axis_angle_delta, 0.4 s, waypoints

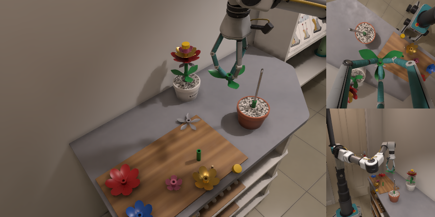R 511 -369 1073, 1 0 -100, 6 100 0, 15, tips 0 -15 198, 12 7 198, -12 7 198. Base. Camera 153 191 1593, 55 -43 -71, -68 -73 -8

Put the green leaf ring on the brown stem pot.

position: -4.5 -12.2 4.4; rotation: -0.38 0.92 -0.10 0.4; gripper: 0.1; thumb: 0.0 0.9 -0.3; index: -1.1 -0.7 -0.4; middle: 1.1 -0.7 -0.4
